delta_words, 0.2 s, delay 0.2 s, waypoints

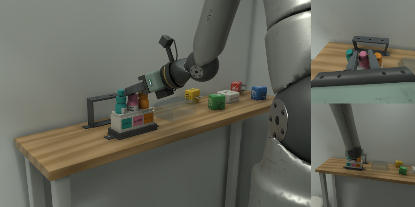R -57 217 887, -74 40 54, 59 0 81, 26. Camera 343, 0 28 96, 100 -1 0

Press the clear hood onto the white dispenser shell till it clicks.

R right 28 up 11 near 14 tipaway 3 ccw 2 tipright 8
